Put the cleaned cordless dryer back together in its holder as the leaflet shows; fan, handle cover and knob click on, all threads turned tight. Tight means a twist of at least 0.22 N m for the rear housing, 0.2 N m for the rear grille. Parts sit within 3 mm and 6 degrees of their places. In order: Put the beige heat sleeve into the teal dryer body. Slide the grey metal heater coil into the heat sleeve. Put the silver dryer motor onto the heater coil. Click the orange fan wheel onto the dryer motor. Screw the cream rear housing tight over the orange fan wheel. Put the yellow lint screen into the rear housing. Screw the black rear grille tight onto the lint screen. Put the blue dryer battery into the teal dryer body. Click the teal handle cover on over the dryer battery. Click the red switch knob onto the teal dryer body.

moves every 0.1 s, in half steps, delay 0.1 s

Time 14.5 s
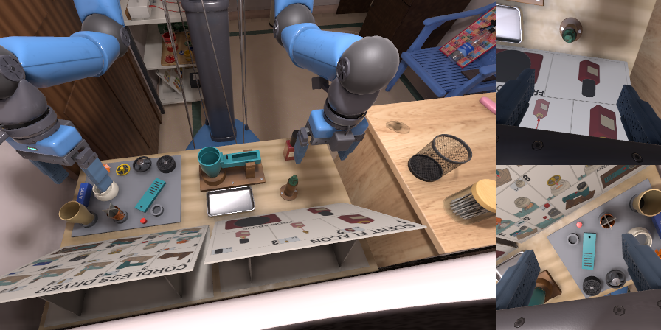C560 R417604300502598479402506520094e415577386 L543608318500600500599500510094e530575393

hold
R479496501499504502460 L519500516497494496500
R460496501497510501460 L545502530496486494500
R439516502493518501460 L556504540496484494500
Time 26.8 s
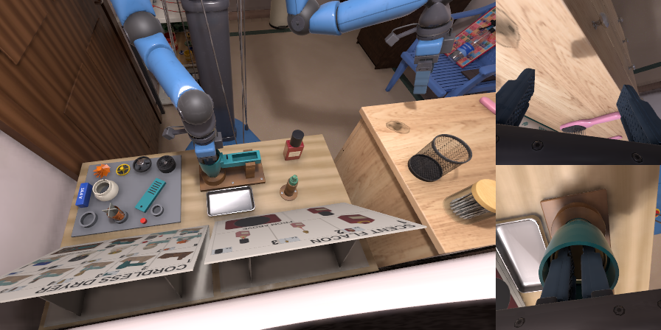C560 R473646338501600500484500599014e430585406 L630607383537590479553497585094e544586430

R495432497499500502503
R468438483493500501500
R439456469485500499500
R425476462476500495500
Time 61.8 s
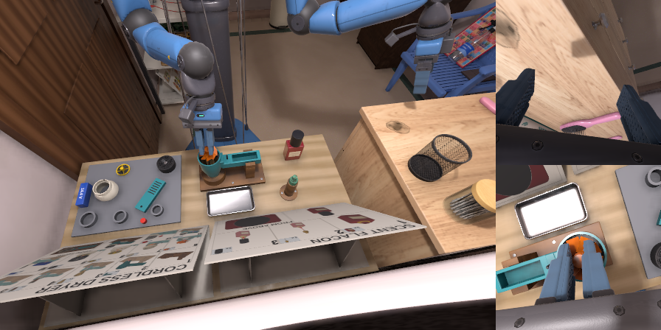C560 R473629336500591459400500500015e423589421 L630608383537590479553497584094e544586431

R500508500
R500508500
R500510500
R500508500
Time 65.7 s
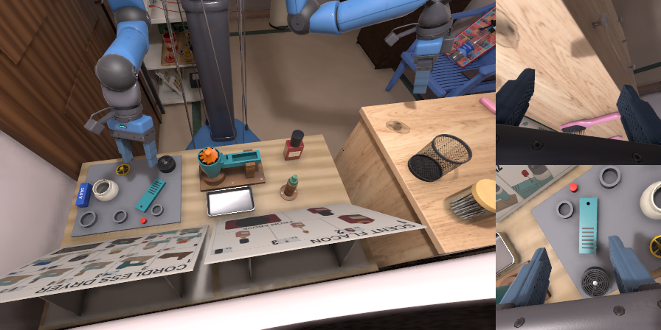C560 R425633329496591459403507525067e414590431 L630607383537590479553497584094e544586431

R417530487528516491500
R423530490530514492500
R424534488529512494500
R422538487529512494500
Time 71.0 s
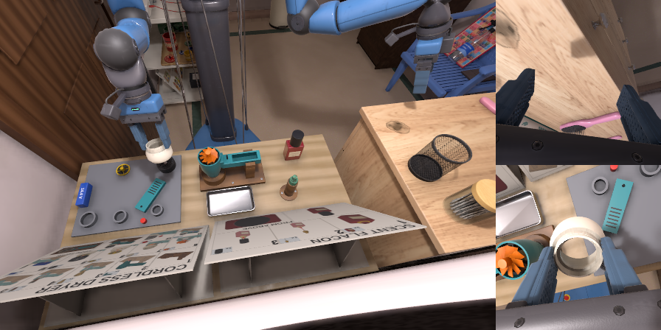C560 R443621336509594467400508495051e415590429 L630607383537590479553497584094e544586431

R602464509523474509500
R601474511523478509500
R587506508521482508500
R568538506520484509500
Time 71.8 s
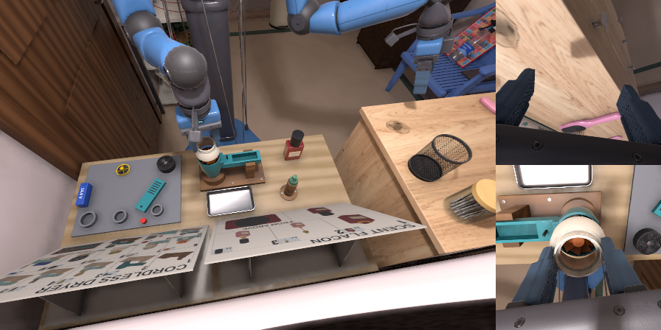C560 R473625338500600498404500471051e431584406 L630608383537591479553497584094e544586431

R500506500502498501500
hold
hold
hold
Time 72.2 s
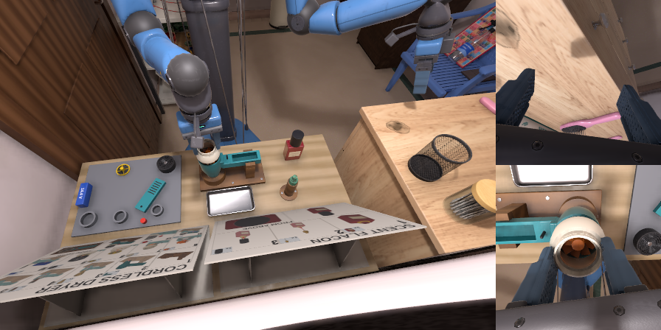C560 R473627338500600500405500470051e431584404 L630608383537590479553497584094e544586431

hold
R500502500
R500506500
R501510503
R501510503
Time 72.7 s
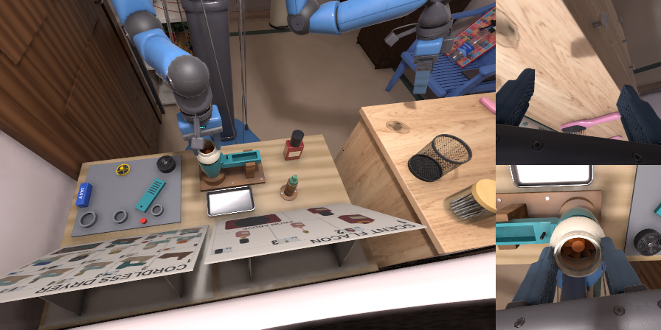C560 R473628337500600500405500470051e431584404 L630608383537590479553497584094e544586431

R500508500
R500508500
hold
R500502500
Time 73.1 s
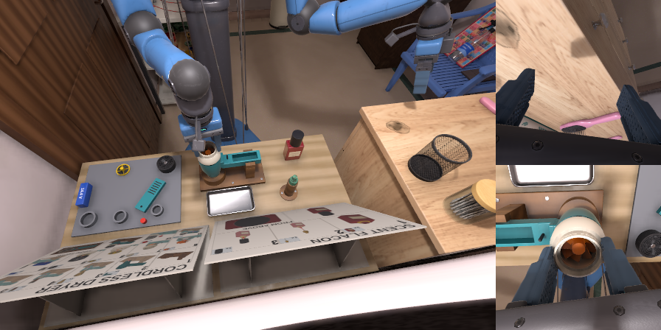C560 R473630338500600500405500470051e431584405 L630607383537590479553497584094e544586431

hold
hold
R500502500500532500500
R498502499500566500500
R500502500500588500500
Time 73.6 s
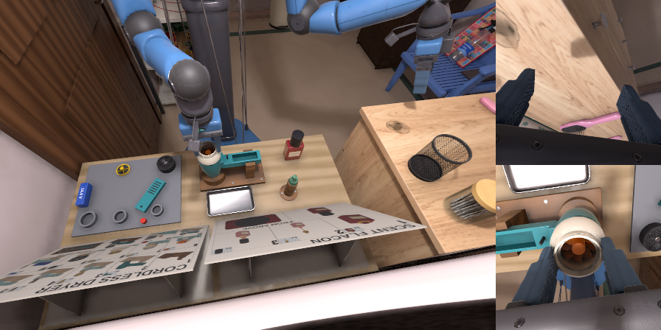C560 R473630338500600500401500487051e431584405 L630608383537590479553497584094e544586431

R500502500500600500500
R500502500500606500500
R500502500500606500500
R500502500500606500500
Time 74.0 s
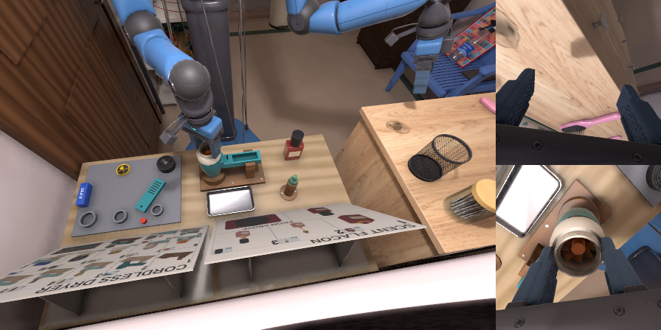C560 R473630338500600500419500559051e431584405 L630607383537590479553497584094e544586431

R500502500500608500500
R500502500500608500500
R500502500500608500500
R500502500500608500500
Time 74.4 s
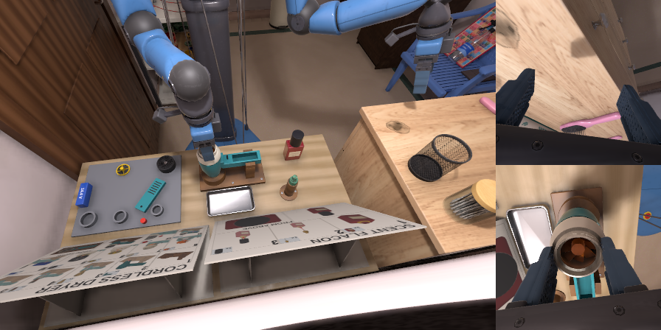C560 R473630338500600500488500599051e431584405 L630607383537590479553497584094e544586431

R500502500500606500500
R500502500498606499500
R500502500498608499500
R498502499500608500500
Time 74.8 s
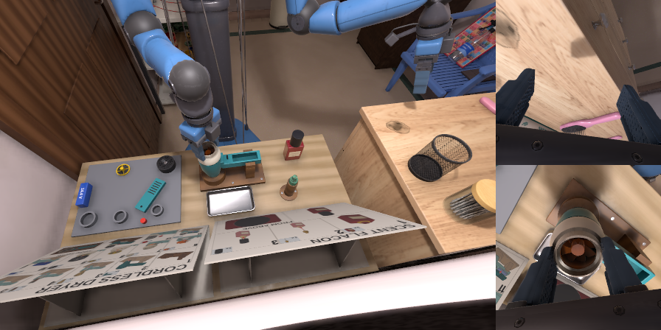C560 R473630338500600500564500577051e431584405 L630607383537590479553497584094e544586431

R498500499500606500500
R500500500500606500500
R500500500500606500500
R500500500500606500500
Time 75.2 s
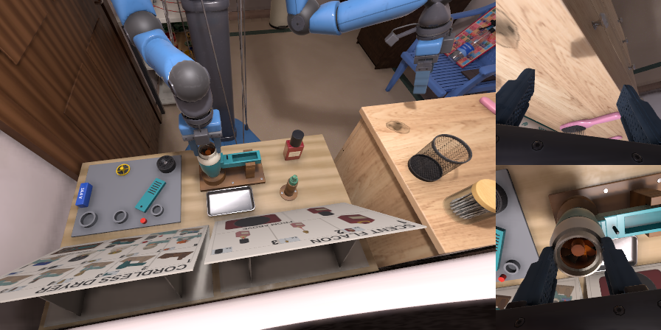C560 R473630338500600500600500505051e431584405 L630608383537591479553497584094e544586431

R500500500500608500500
R500500500500606500500
R500500500500606500500
R500500500500606500500
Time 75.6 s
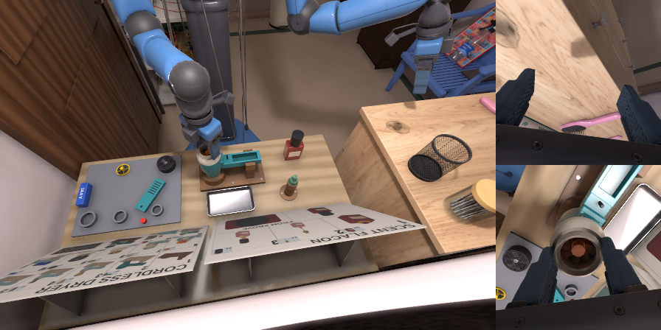C560 R473630338500600500572500431051e431584405 L630607383537590479553497584094e544586431

R500500500500606500500
R500500500500606500500
R500500500500606500500
R500500500500608500500
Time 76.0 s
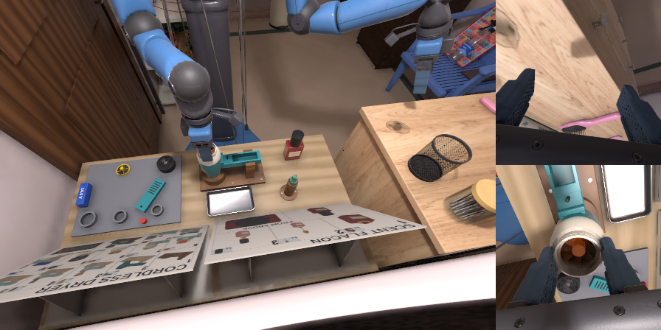C560 R473630338500600500499500400051e431584405 L630607383537590479553497584094e544586431

R500500500500602500500
R500500500500568500500
R500500500500532500510
R500500500500512500500
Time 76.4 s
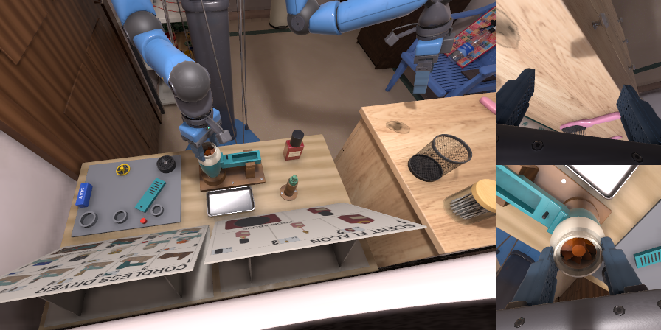C560 R473631338500600500441500419051e431584405 L630608383537590479553497584094e544586431

hold
hold
hold
hold
R500498500500496500500
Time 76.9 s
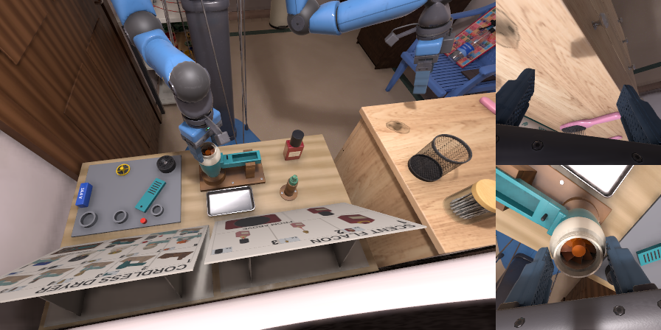C560 R473631338500600500439500421061e431584405 L630608383537590479553497584094e544586431

R500498500500470500500
R500496500500440500500
R499498502500428500500
R499500502500428500500
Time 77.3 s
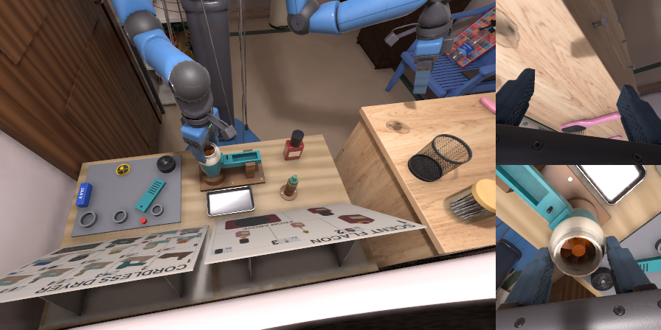C560 R473630338500600500466500406061e431584405 L630608383537590479553497584094e544586431

R500500500500428500500
R500498500500432500500
R500500500500458500500
hold
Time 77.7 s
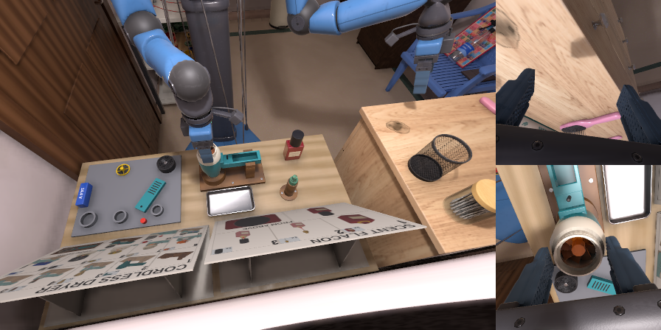C560 R473630338500600500516500401061e431584405 L630608383537590479553497584094e544586431

hold
R500498500500500500460
R500498500500500500460
R500498500500502500460
hold
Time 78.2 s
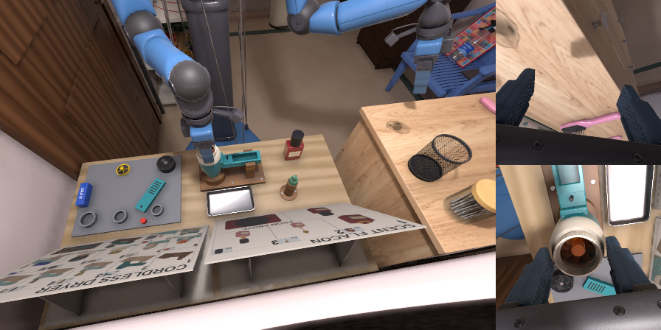C560 R473630338500600500518500402059e431584405 L630608383537590479553497584094e544586431

R500500500500500500460
R500500500500500500490
R500500500500504500490
R500500500500530500490
R500500500500558500500
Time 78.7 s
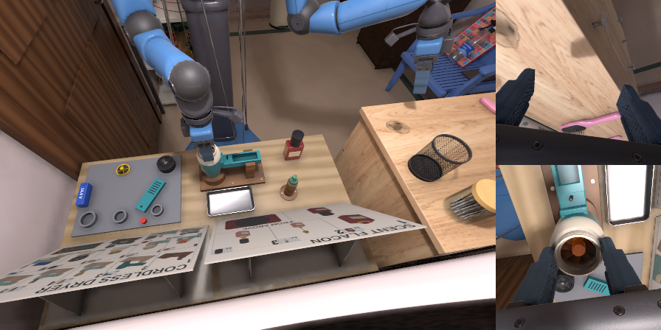C560 R473630338500600500517500401051e431584405 L630607383537590479553497584094e544586431

R500500500500562500500
R500500500500554500500
R500500500500546500500
R498500499498540499500
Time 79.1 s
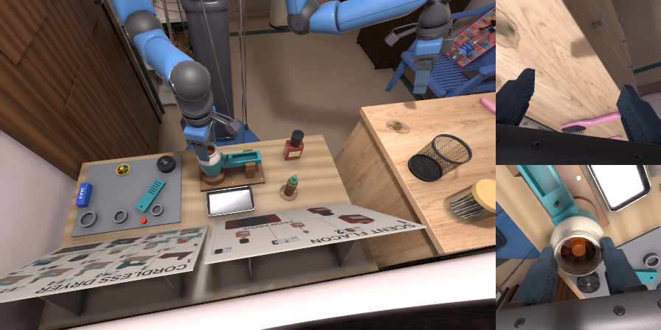C560 R473630338500600500475500403051e431584405 L630607383537590479553497584094e544586431

R498500499498540499500
R499500497500538500500
R499500497500528500500
R499500497500518500500
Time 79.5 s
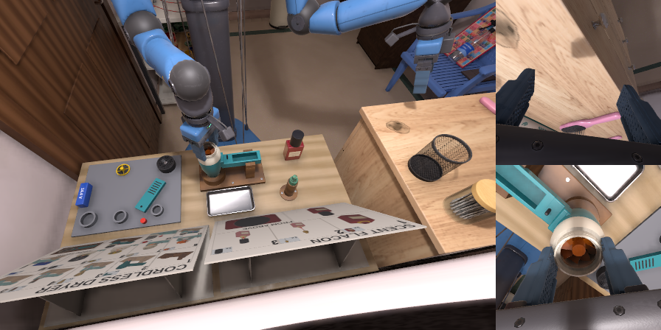C560 R473630338500600500449500414051e431584405 L630608383537590479553497584094e544586431

hold
hold
R498500499498504499511
hold
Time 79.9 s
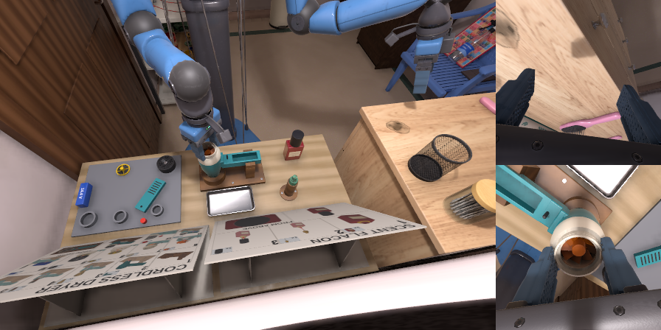C560 R473630338500600500443500418051e431584405 L630607383537590479553497584094e544586431

hold
R499498497
hold
R500500500
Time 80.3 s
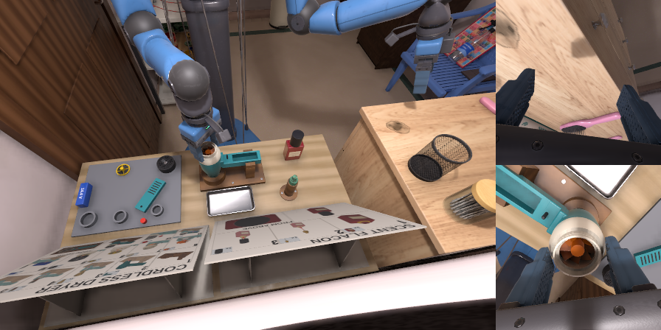C560 R473630338500600499442500418062e431584405 L630608383537590479553497584094e544586431

hold
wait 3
R499500502
hold
hold
